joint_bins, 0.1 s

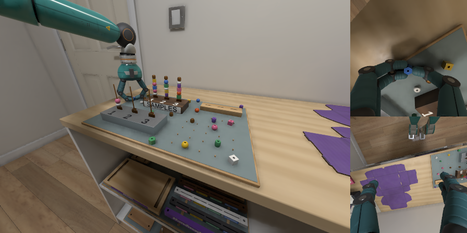R joints 134 73 -67 108 127 -110 -16, 370 -172 387, 0 0 -100, 0 100 0, 126, tips 0 -75 146, 12 74 147, -12 74 147. L joints 60 84 -51 88 -91 80 -9, 477 468 8, -4 1 -100, 88 -47 -4, 7, tips 0 14 129, 12 -11 130, -12 -9 131. Torso joints 431. Base. Head 34 29. Camera 178 51 192, 73 49 -48, 56 -83 0

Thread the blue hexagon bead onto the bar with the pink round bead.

128 128 128 128 128 128 128 255 128 128 128 128 128 128 128 128 128 129 131 129 133 130 131 130 8 128 128 128 128 128 128 128 128 128 128 128 128 128 128 128
